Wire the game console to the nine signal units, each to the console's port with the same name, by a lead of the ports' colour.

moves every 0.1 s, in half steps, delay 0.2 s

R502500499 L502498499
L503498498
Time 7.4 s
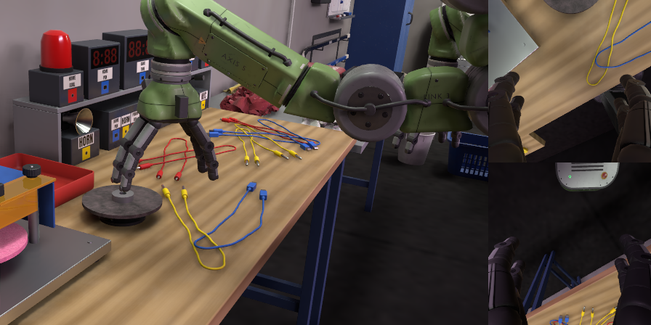C519 R609580537500600500414500448126t518426647i518574647m482574647r482426647e659545485 L479580456500600500586500552126t518574647i518426647m482426647r482574647e550541439

hold
L502498496 B501499500
R503498498 L503498494 B502499500
L503498494 B503499500
L503498494 B504499500
L504500491 B504499500
L506500490 B505498500
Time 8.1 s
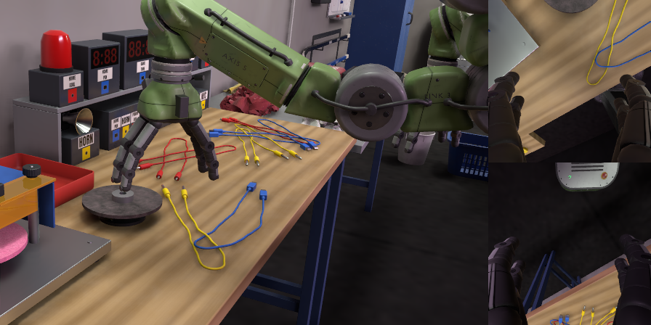C519 R609580538500600500414500448126t518426647i518574647m482574647r482426647e659545486 L479580456500600500586500552126t518574647i518426647m482426647r482574647e550541440

L505498488 B505498500
L505498488 B506498500
L506498487 B507498500
L505498485 B507497500
L504498484 B507497500
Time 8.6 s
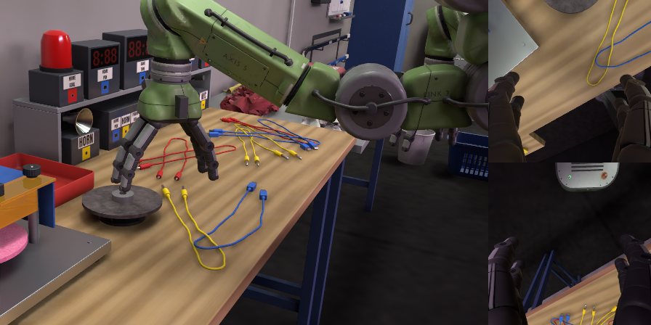C519 R609580541500600500414500448126t518426647i518574647m482574647r482426647e658545490 L479580456500600500586500552126t518574647i518426647m482426647r482574647e551541442

L507498480 B508497500
L507498480 B509497500
L507500480 B510496500
L507500480 B510496500
L507498480 B511496500
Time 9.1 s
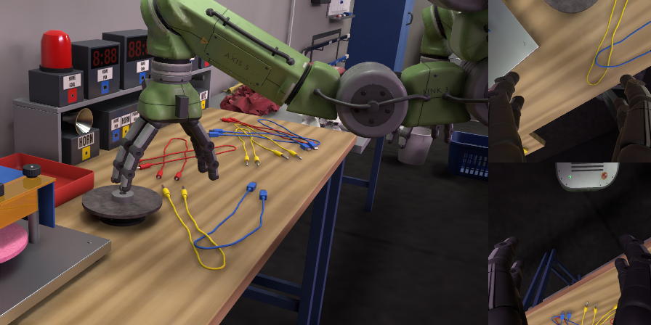C519 R608580546500600500414500448126t518426647i518574647m482574647r482426647e658545494 L479580456500600500586500552126t518574647i518426647m482426647r482574647e552541446

L507498477 B511496500
L508498474 B512496500
L508498474 B512496500
L507498473 B512496500
L507500473 B512495500
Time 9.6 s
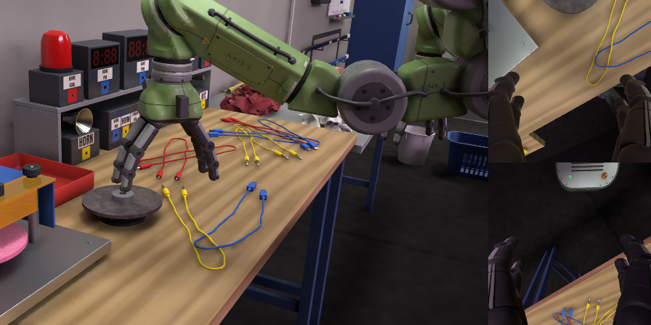C519 R606580553500600500414500448126t518426647i518574647m482574647r482426647e656545501 L479580456500600500586500552126t518574647i518426647m482426647r482574647e552541450

L507498473 B513495500
L509498472 B514495500
L509498472 B514495499
L509500472 B515495499
L508500470 B515495500
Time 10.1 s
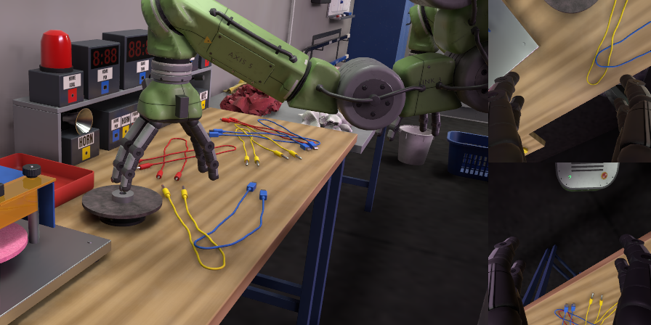C519 R605580560500600500414500448126t518426647i518574647m482574647r482426647e655545508 L479580456500600500586500552126t518574647i518426647m482426647r482574647e552541456

L508498467 B515494501
L508498467 B515494500
L510498466 B515494500
L508498467 B516495500
L508498467 B516494500
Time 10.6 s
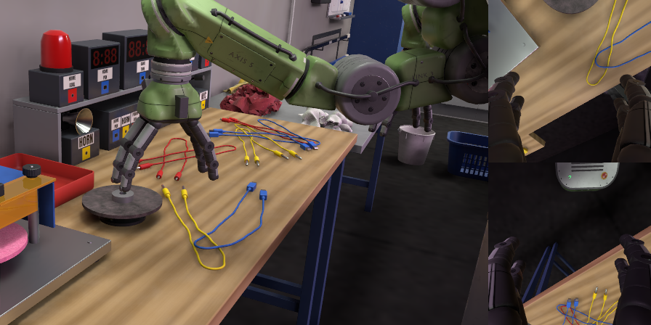C519 R603580570500600500414500448126t518426647i518574647m482574647r482426647e653545517 L479580456500600500586500552126t518574647i518426647m482426647r482574647e552541463

L508500467 B516494499
L508500467 B516494500
L510498466 B517494500
L509498464 B517494500
L508498467 B516494500
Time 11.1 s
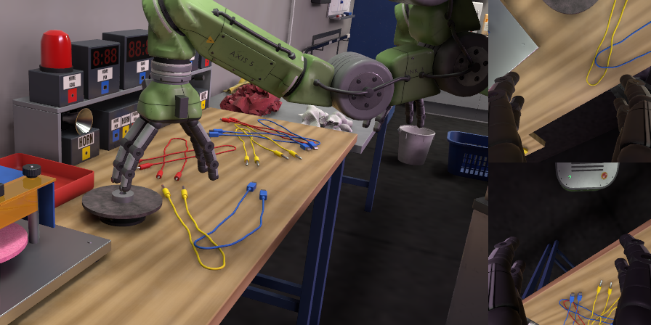C519 R602580578500600500414500448126t518426647i518574647m482574647r482426647e651545526 L479580456500600500586500552126t518574647i518426647m482426647r482574647e551541471

L508498467 B516494500
L509498464 B517494500
L511498463 B517494500
L510500466 B516494500
L508500467 B516494500
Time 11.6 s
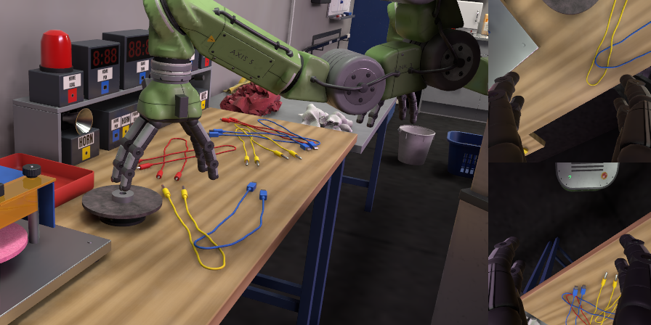C519 R600580588500600500414500448126t518426647i518574647m482574647r482426647e650545536 L479580456500600500586500552126t518574647i518426647m482426647r482574647e549540478

L509498464 B516494500
L509498464 B516494500
L508498467 B516494500
L508500467 B516494500
L509500469 B516494500
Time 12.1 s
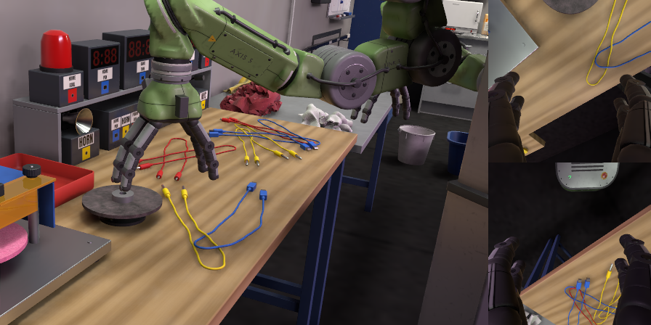C519 R598580596500600500414500448126t518426647i518574647m482574647r482426647e648545545 L479580456500600500586500552126t518574647i518426647m482426647r482574647e546540485

L509498469 B516495499
L509498469 B515495499
L508500470 B515495500
L507500468 B515494500
L508498470 B514494500
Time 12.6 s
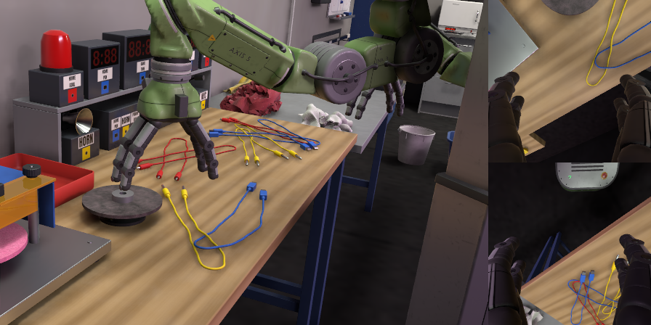C519 R596580605500600500414500448126t518426647i518574647m482574647r482426647e646545553 L479580456500600500586500552126t518574647i518426647m482426647r482574647e543540491

L509498472 B514495500
L509498472 B514495500
L507498473 B513495500
L508498474 B512495500
L508498474 B512496500
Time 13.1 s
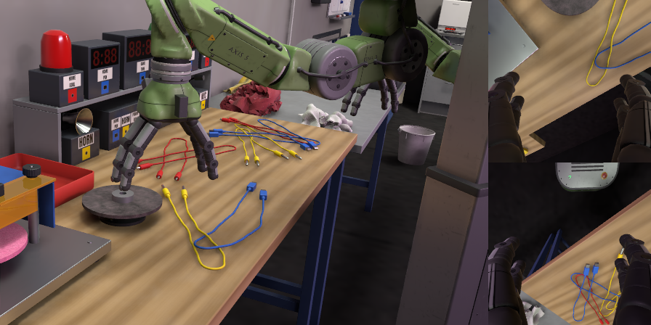C519 R595580613500600500414500448126t518426647i518574647m482574647r482426647e645545562 L479580457500600500586500552126t518574647i518426647m482426647r482574647e541539497

L508500474 B512496500
L507500477 B511496500
L506498478 B511496500
L507498480 B511496500
L507498480 B510496500
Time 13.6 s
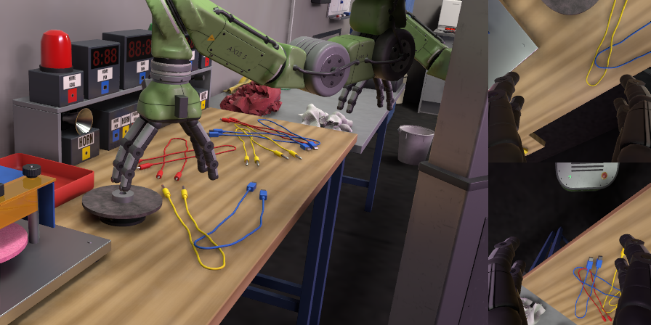C519 R594580620500600500414500448126t518426647i518574647m482574647r482426647e643545568 L479580456500600500586500552126t518574647i518426647m482426647r482574647e538539500

L506498483 B509497500
L506498483 B508497500
L506498483 B508497500
L506500483 B508497500
L505498485 B507498500
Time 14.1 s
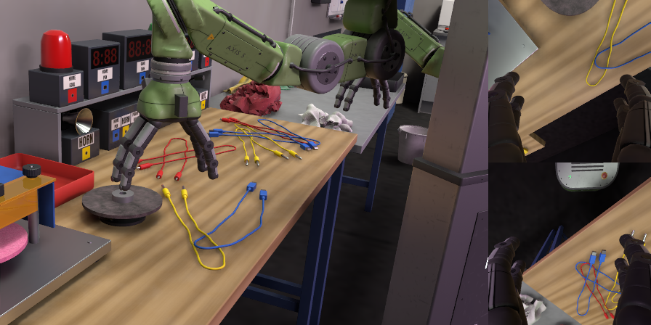C519 R593580625500600500414500448126t518426647i518574647m482574647r482426647e642545573 L479580457500600500586500552126t518574647i518426647m482426647r482574647e536538503

L505498488 B506498500
L505498488 B506498500
L506500490 B505498500
L504498491 B504498500
L502498492 B504498500
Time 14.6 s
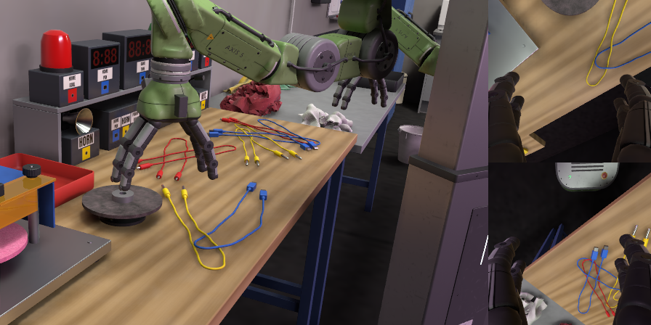C519 R592580628500600500414500448126t518426647i518574647m482574647r482426647e642545577 L479580457500600500586500552126t518574647i518426647m482426647r482574647e535538505

L503498494 B504499500
L504498495
B501499500
B501499500
L503500498
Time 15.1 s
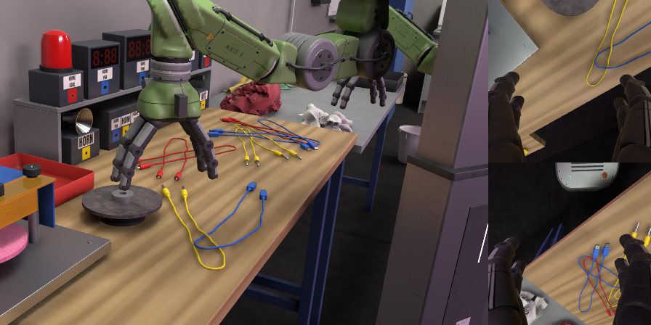C519 R591580630500600500414500448126t518426647i518574647m482574647r482426647e641545578 L479580457500600500586500552126t518574647i518426647m482426647r482574647e534538506

L504498500
hold
hold
R483496510 L497500523t500498500i500502500m500502500r500498500
R461492525501498502500 L491502547t500492500i500508500m500508500r500492500e506516522
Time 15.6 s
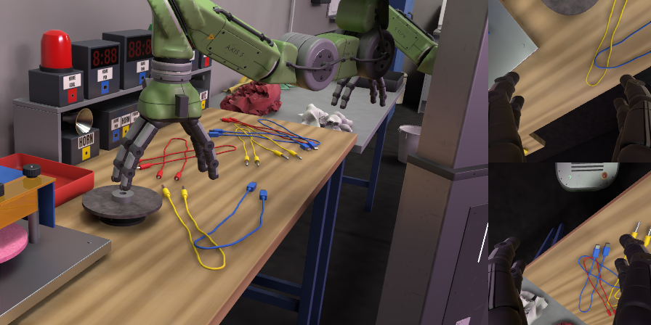C519 R592580630500600500414500448126t518426647i518574647m482574647r482426647e641545579 L479580457500600500586500552126t518574647i518426647m482426647r482574647e534538506

R447486555501490502500 L482506580500506500500t500488500i500512500m500512500r500488500e511520535
R445476584500478500500 L475510608500514500500t500489500i500511500m500511500r500489500e515518545
R471470603500466500500 L473510619500526500500t500491500i500511500m500511500r500489500e517518544
R505476611500458500500 L474512617502538499500t500494500i500511500m500511500r500489500e513522538
R541482608501452502500e485484560 L477512614503544501500t500496500i500511500m500511500r500489500
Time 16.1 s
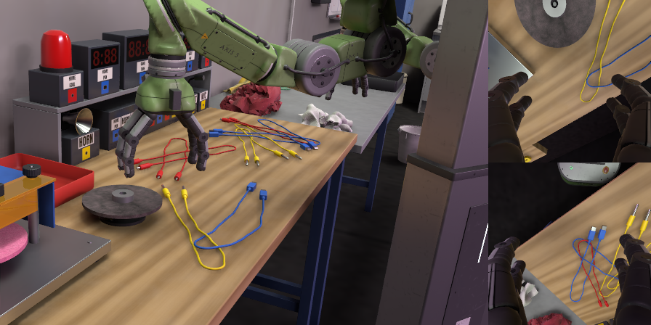C519 R580575647501600500423500436126t518426647i518574647m482574647r482426647e628539593 L474582479500600499591500542105t518560647i518440647m482440647r482560647e538543516

R564486600502452503500e499490554 L478510613503544501500t500495500i500511500m500511500r500489500
R580490588501452502500e510490545 L478512613503544501500t500493500i500511500m500511500r500489500
R589492580503452501500e516490539 L476512612503544501500t500492500i500511500m500511500r500489500
R600496571503452501500e524494532 L476514612503544501500t500492500i500512500m500512500r500488500
R605496559502452499500e530496527 L474514613503546501500t500492500i500512500m500512500r500488500
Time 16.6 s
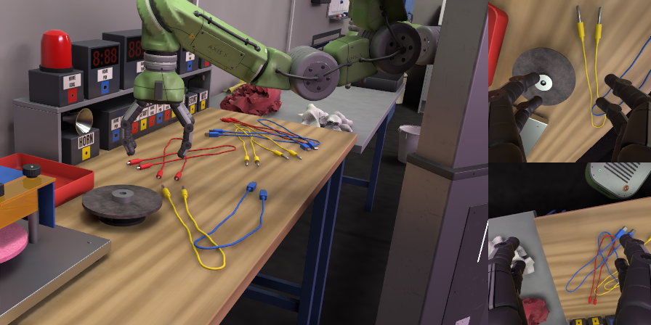C519 R597572673500600499458499409126t518426647i518574647m482574647r482426647e628534607 L467586510500600500600500503079t518551647i518456647m482456647r482544647e539546523

R613496545502452499500e532500518 L474516613503546501500t500491500i500512500m500512500r500488500e481498523
R616498531502456499500e536500509 L473516611503544501500t500491500i500512500m500512500r500488500e477496523
R617498512502466499500e537504496 L475516610503544501500t500490500i500512500m500512500r500488500e470504527
R609500496502478499500e535508489 L476518612503544501500t500488500i500511500m500511500r500489500e481506516
R580498490 L475520610503544501500t500488500i500506500m500506500r500494500
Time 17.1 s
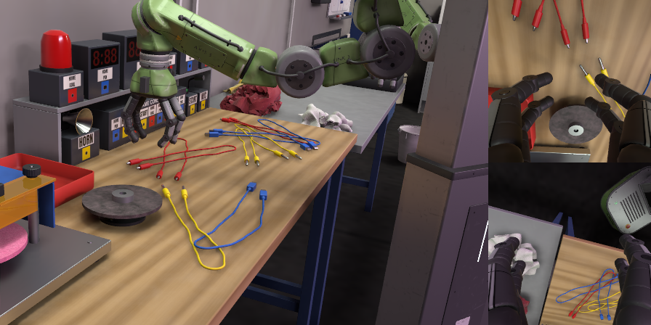C519 R626571683500600500498500400126t518426647i518574647m482574647r482426647e637534611 L460591541501600500592499461048t518538647i518473647m482473647r482527647e534547530

R550498487 L472522610503542501500t500487500i500504500m500504500r500496500
R523500491499500498500 L472528605503534501500t500495499i500508498m500508498r500492498
L475532596503524501500t500482493i500527488m500527488r500473488
L484530567503514501500t500496500i500499500m500499500r500501500
L491526536t500489497i500511496m500511496r500489496
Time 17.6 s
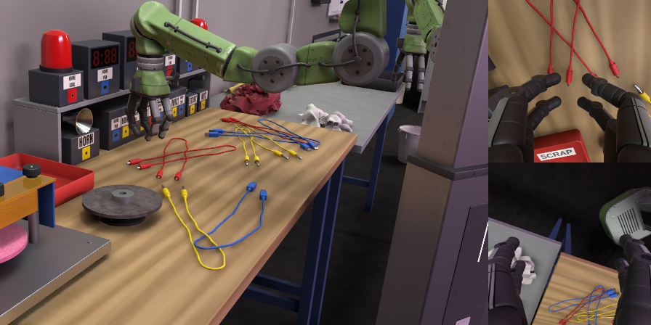C519 R639571681500600500502500400126t518426647i518574647m482574647r482426647e641534609 L454598570502600500574499433018t518521646i518487645m482487645r482513645e523548541

L497514511t500505504i500485506m500487505r500513505
L500502500t500504502
R502498496 Li500489503
Lm500495501
Lr500502500
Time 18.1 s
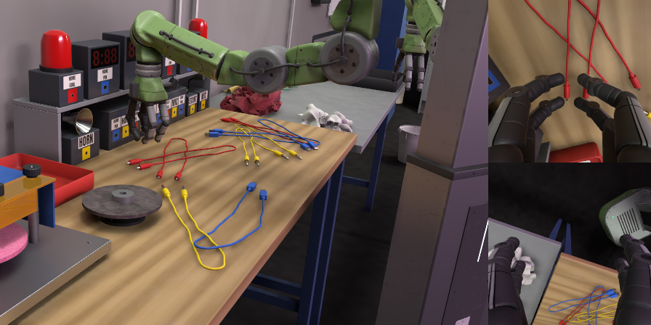C519 R639571681500600500502500400126t518426647i518574647m482574647r482426647e641534608 L453601575501600501573500431021t518519647i518482647m482482647r482518646e522549543

hold
hold
L501496497
hold
hold
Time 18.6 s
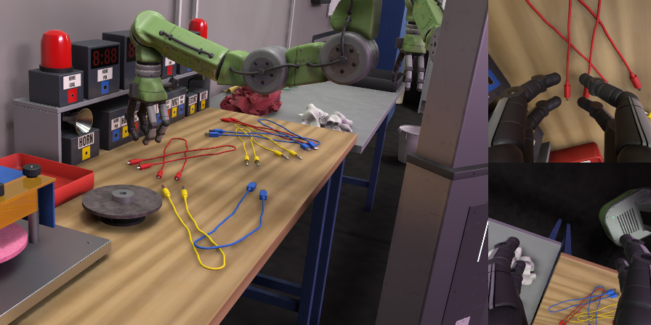C519 R639571681500600500502500400126t518426647i518574647m482574647r482426647e641534608 L453601575501600501573500431023t518520647i518481646m482481647r482519647e522549543

hold
L499510498
L496520498500498500500
L494532497
L495542496
L498546497
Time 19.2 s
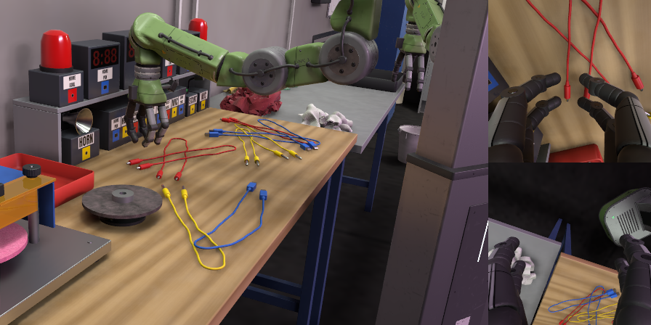C519 R639571681500600500502500400126t518426647i518574647m482574647r482426647e641534608 L452604575501600501573500432023t518520647i518481646m482481647r482520647e521551543

L499542498
L501530497
L501516497
L502506499
hold
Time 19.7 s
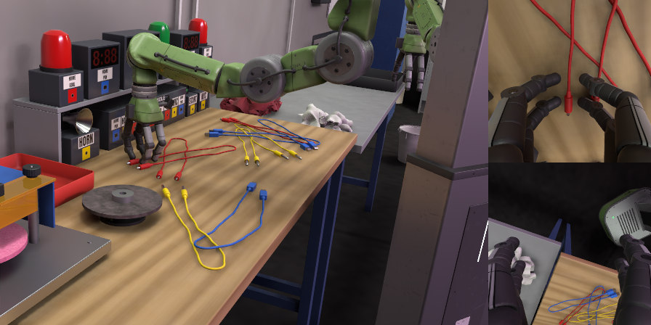C519 R639571681500600500502500400126t518426647i518574647m482574647r482426647e641534608 L451615575501600501573500432023t518520647i518481646m482481646r482520646e521554543

hold
hold
L503506498t500494499i500505500m500504500r500496500
L503508498
Lt500494500
Lt500496500i500505500m500504500r500496500
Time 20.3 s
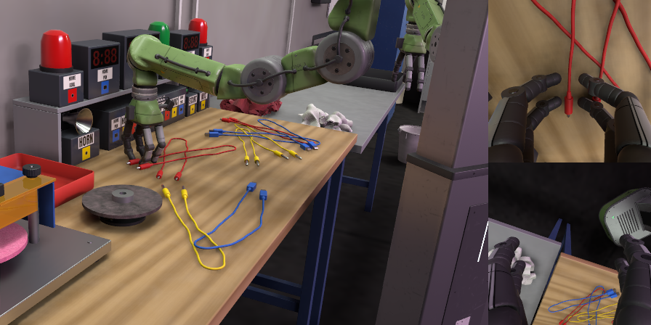C519 R639571681500600500502500400126t518426647i518574647m482574647r482426647e641534608 L451615575501600501573500432016t518516646i518483646m482483646r482519646e521554543

Lt500497500i500504500m500504500r500496500
Lt500498500m500504500
Lm500504500r500496500
Lt500497500i500504500m500504500r500496500
Lt500496500i500505500m500504500
